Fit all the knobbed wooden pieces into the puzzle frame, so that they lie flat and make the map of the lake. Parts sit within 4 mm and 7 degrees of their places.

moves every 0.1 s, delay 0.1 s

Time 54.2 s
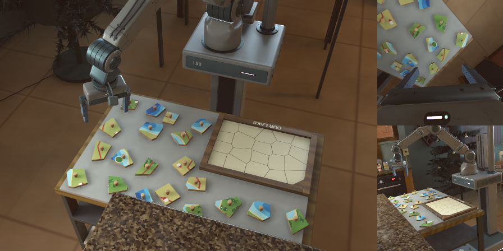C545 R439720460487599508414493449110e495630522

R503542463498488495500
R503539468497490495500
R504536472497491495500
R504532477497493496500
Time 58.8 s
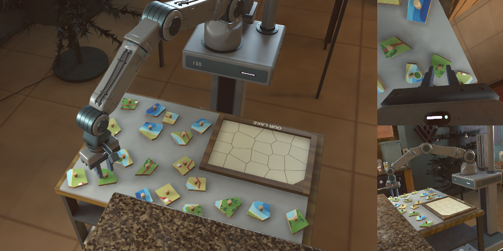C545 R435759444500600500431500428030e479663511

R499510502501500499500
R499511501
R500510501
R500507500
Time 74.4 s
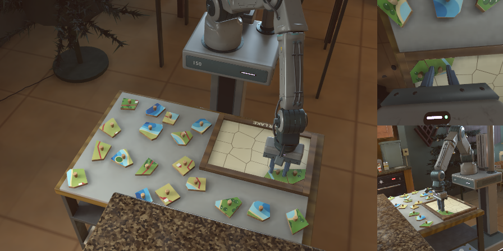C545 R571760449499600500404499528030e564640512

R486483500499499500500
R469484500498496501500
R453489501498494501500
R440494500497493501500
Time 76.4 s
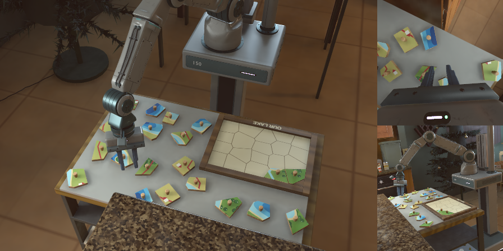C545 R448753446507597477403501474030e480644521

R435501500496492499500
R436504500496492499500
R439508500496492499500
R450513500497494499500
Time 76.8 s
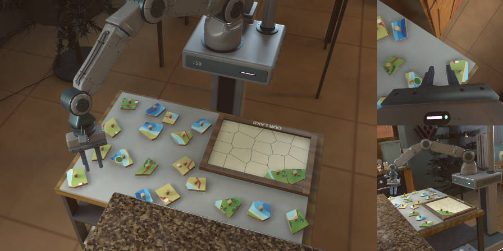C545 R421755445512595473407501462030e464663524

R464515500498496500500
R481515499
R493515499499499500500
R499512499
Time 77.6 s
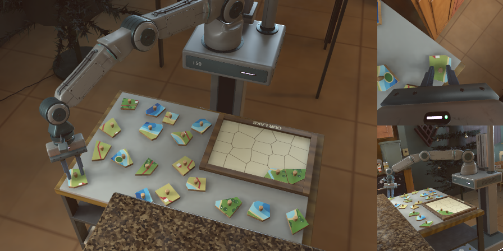C545 R411764445514595472409501458030e460681523

hold
R500500500500500501470
hold
R500500500500500500500
hold
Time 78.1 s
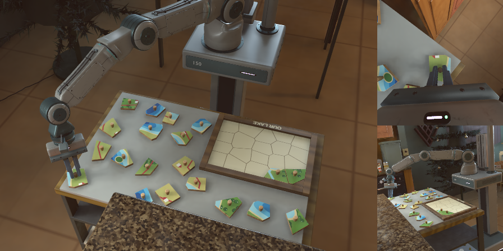C545 R411764445514595472409500458011e460680523

hold
hold
R500494500
R501486500
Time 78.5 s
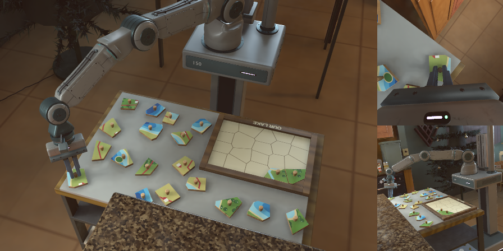C545 R411763445514595472409501458011e460680523

R506478500500502500500
R513474500500506500500
R527477500500513500500
R541482500500518500500
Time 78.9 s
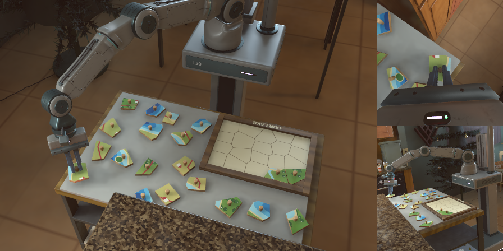C545 R419753445510595470404501471011e463664525

R553489501500523500500
R560496502500527500500e545446492
R564500503500528500500e552455486
R565501503500529500500
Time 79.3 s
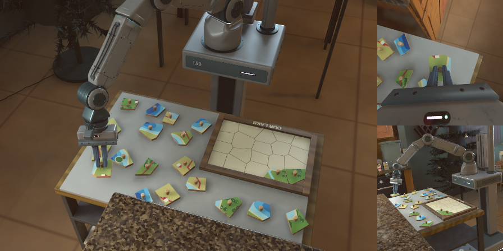C545 R441751446499595468400500504011e480641523

R564500503501529499500
R564501503501529499500
R564500502500529500500
R565500503500529500500
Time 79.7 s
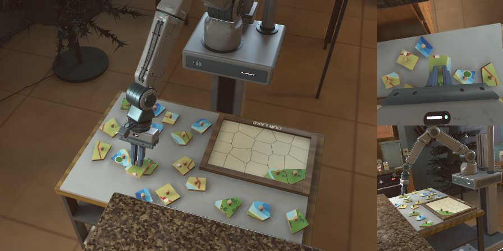C545 R468751448486595471410500545011e508631516

R565500503500529500500
R565500503501528500500
R566501503501528500500
R567500502500529500500
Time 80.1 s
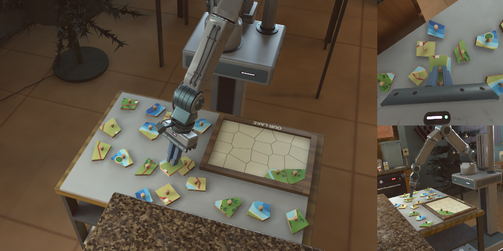C545 R494751450475595480436500577011e543632512

R567500503500529500500
R567500503500529500500
R567501504500529500500
R567501504500529500500
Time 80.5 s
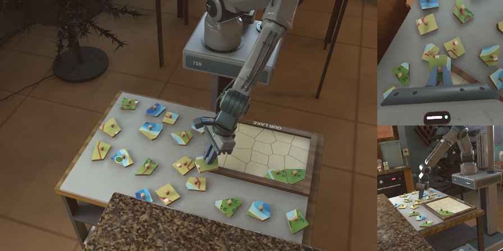C545 R522751452469595492474499597011e574641517

R566503504501528499500e549529515
R564505504501528499500
R556510503500524500500
R544514503500519500500
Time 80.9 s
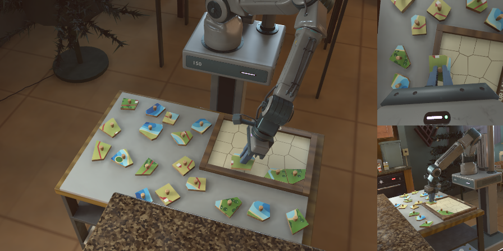C545 R548753454468595505513499599011e592653523

R526513502500512499500
R511510501500506499500
R502506500
R500503500
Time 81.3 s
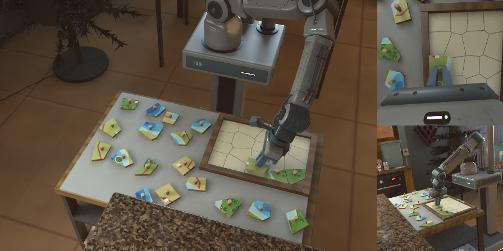C545 R555757455469595509524499597011e594658523

R500501500
hold
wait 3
R499501500
R499502500
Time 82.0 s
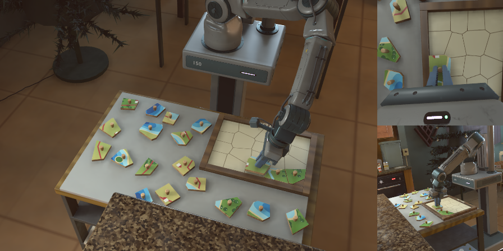C545 R555758455469595509524499597011e594658523

R499503500
R500504500
R500505499
R500506499
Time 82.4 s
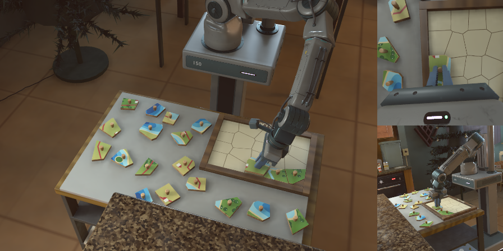C545 R555760455469595509524499597011e594659522

R500505499
R500504500
R499503500
hold
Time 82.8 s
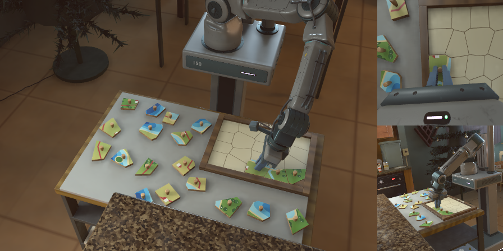C545 R555761455469595509524499597011e594660522

hold
R500500500500500500519
hold
hold
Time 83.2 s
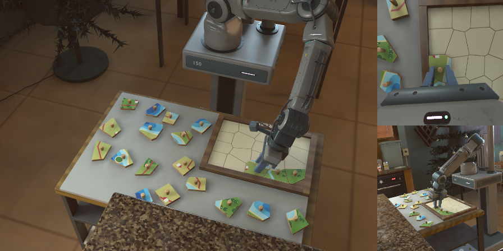C545 R555761455469595509524499597030e594660522

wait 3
R499495500
R499490501
R495484502
R488481505500498500500
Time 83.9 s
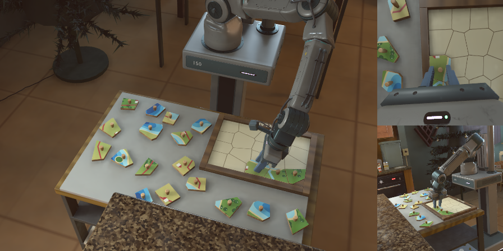C545 R555759455469595509524499597030e594658523

R472483510499495498500
R456488517499492497500e482471501
R444493521499490496500e473470496
R441498523500489495500
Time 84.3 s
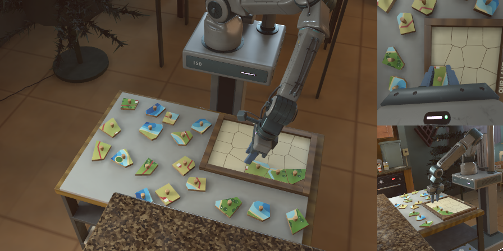C545 R541753460471596505515499599030e587646523

R439500524500489495500
R438500525500489496500
R438500525500489496500
R439500524500489496500
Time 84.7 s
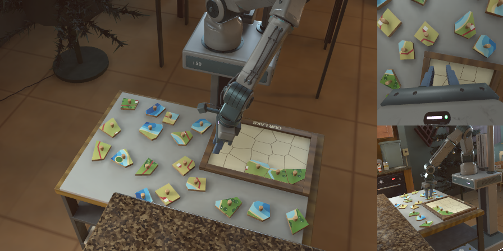C545 R515752469478598501499499600030e566634518

R439499524500489495500
R439499525501489495500
R439500525501489496500e439490499
R439500525501489496500e441494501
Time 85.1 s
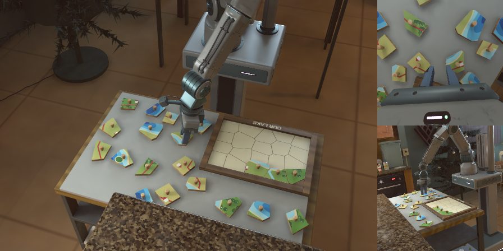C545 R486753480486599498481499598030e539627516

R439500525501489495500e441497504
R438500525501489495500e441500506
R438500525502489496500
R439501526502489496500
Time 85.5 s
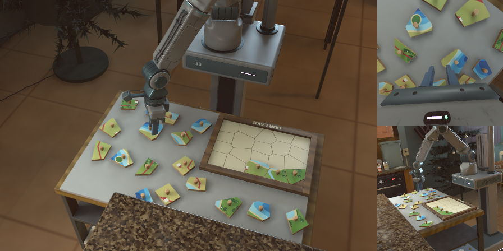C545 R463753488492600498467499595030e514627518

R440504526502489496500
R442508524502490496500
R453513520502492497500
R467516514501494498500
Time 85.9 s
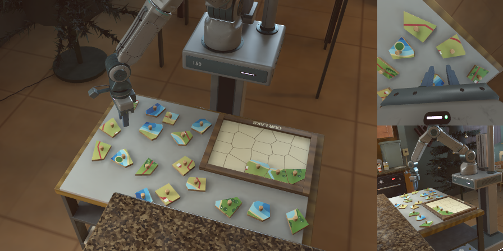C545 R439755498499600500453499588030e494633520

R482516507
R493515502500499500500
R499512500
R500508500
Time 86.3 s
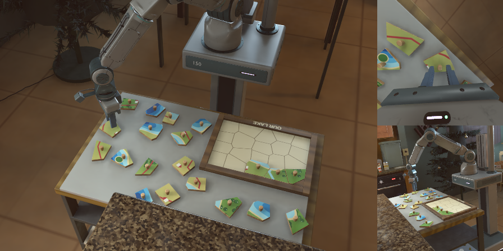C545 R432762501500600501450499586030e488638520

hold
hold
hold
R500500500500500500470
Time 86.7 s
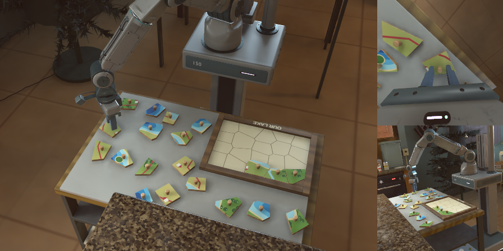C545 R432763501500600501450499587030e487639519

hold
hold
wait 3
R501494500
R501486500
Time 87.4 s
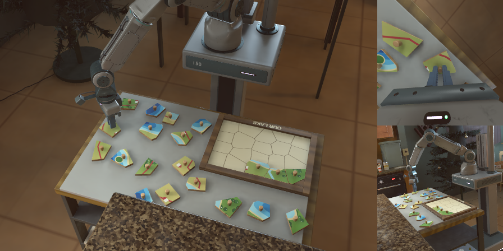C545 R432763501500600501450499587011e488638520

R506478498500499500500
R513475495500498500500
R530477488500497500500
R546482481500496500500e537481497
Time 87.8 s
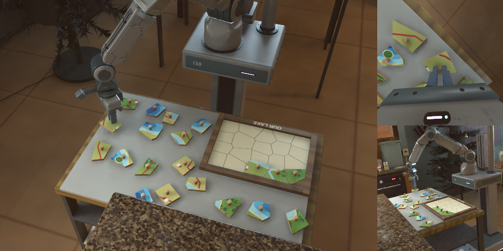C545 R438753498500600501448499585011e495631522

R559491476500494500500
R564497474500494500500
R566500474500494500500
R566500474500493500500
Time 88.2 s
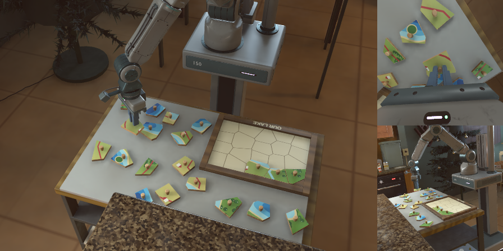C545 R461751490499600501442499581011e512625520

R567500473500493499500
R566500473500494499500
R566500473500494500500
R566500473500493500500e543502497
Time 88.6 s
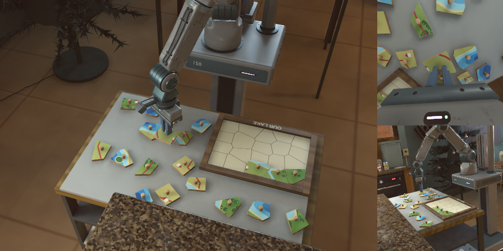C545 R489751480499600501434499575011e529623519

R566500473500493500500
R566500474500494499500
R566502474500494499500
R563505475500494500500
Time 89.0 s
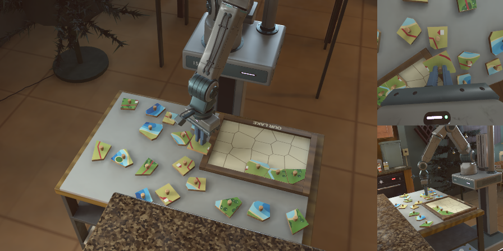C545 R517751469499600501427499569011e545625519

R553510479500495500500
R540514484500496500500
R522513490
R509509496
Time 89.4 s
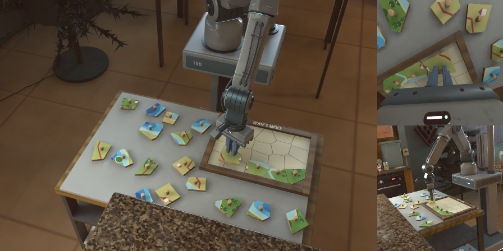C545 R538755462499600502423498563011e555631516

R502505499499499499500
hold
R499501500500500500500
hold
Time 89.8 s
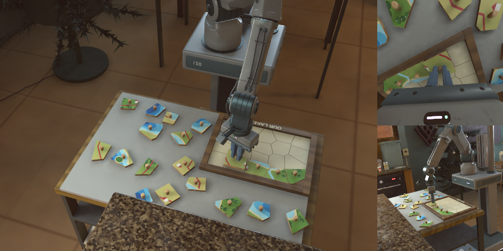C545 R539757461500600501422499563011e555632516

hold
hold
hold
R500501501
R500502501
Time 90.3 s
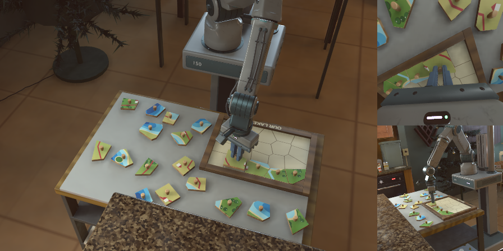C545 R539757461499600501422499563011e555632515

R500503501
R500504500
R500505499
R500506499
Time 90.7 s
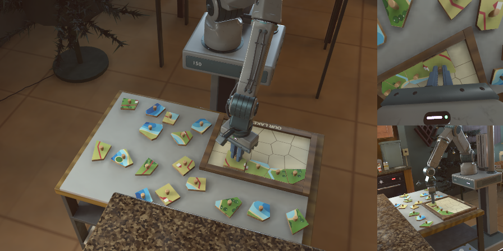C545 R539759461499600501422499563011e555633515

R500506499
R500505499
hold
hold
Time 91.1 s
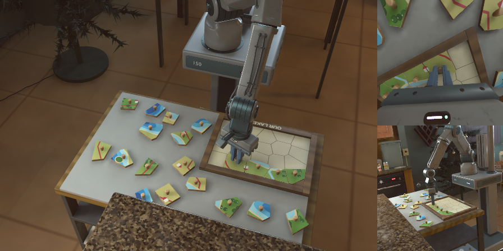C545 R539761461499600501422499563011e555634514

R500501500500500500519
hold
hold
hold
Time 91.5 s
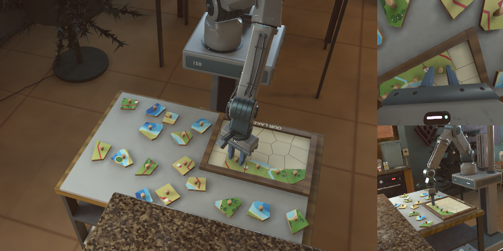C545 R539761461499600501422499563030e555634513

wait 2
R500496500
R499491500
R495486498
R488484494
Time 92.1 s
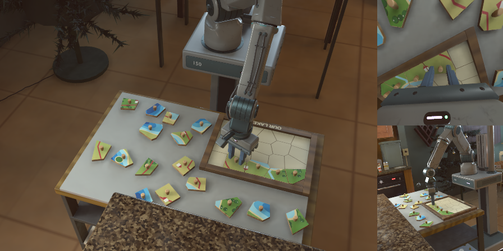C545 R539759461499600501422499563030e554632515

R474485486500499500500
R459489478e480506489
R448494473500499499500e473514483
R444498470500499499500
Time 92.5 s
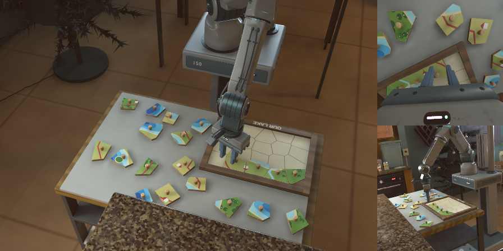C545 R526753453499600501422499562030e547634511

R442500469500498500500
R441501468
R442504469499499500500
R445509471499499499500
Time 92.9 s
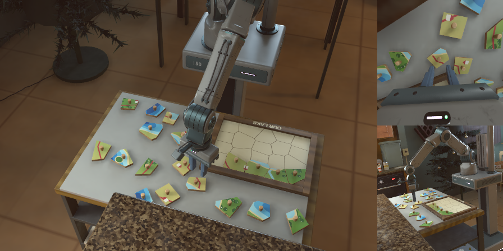C545 R502754440500600501421499561030e531645502

R455513477
R467516483
R483516490
R494515496
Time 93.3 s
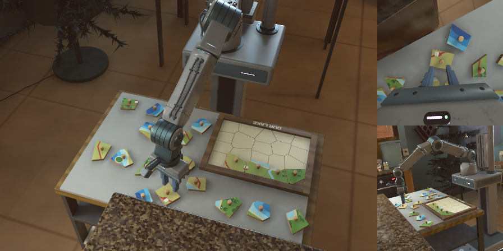C545 R485760430501600501420500560030e520658497

R499512499
R500508500
R500504500
hold
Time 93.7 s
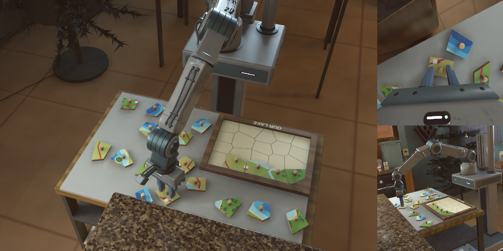C545 R484764430501600501420500560030e519660496

hold
R500500500500499500470
hold
hold
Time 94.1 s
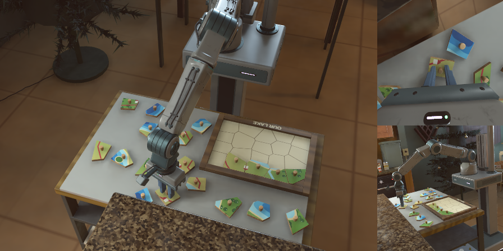C545 R485764430501600500420501559011e519660496

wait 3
R500494501
R500487501
R502478502500497500500
R505475504500492500500
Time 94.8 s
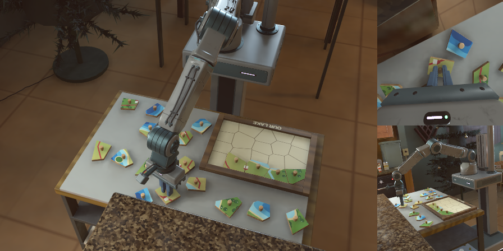C545 R484760430501600500419500559011e520657498

R512477509500482500500
R518483515501473500500
R523490519501466500500
R525496521500462500500e510474513
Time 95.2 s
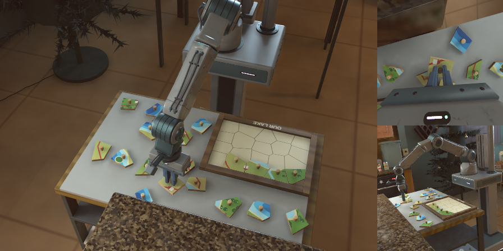C545 R490752434501600501405500533011e522646503

R526500521500460500500
R526500521500460500500
R525500521500460500500
R525500522500461500500
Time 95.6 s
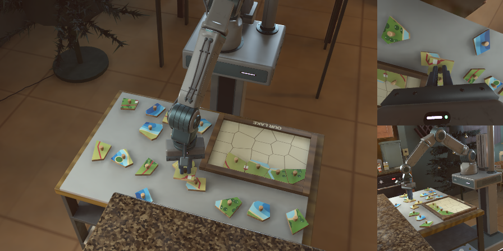C545 R501752444501600501403501475011e525636508

R525500522501461500500
R526500521501460500500
R526500521500460500500
R526500521500461500500
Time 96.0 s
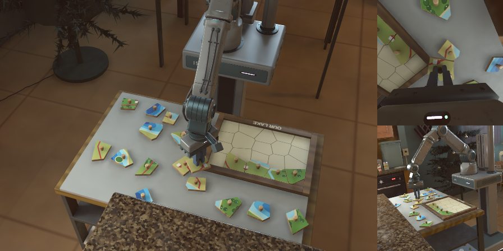C545 R511752453500600501433501426011e524629514

R525502521500461500500
R524505520500462500500
R520510517501468500500
R516513513501476500500
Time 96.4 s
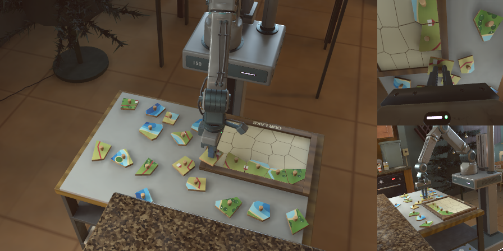C545 R522754463499600501487501401011e524626517

R509513507500486500500
R503510503
R500506501500499500500
hold
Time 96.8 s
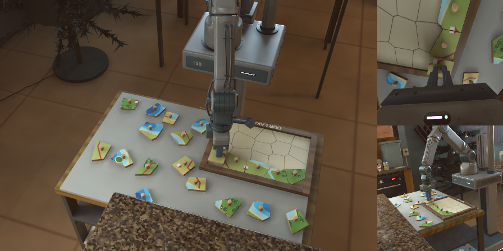C545 R525758465499600501500501400011e524627515

hold
R500500500
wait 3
R500500501
R500501502
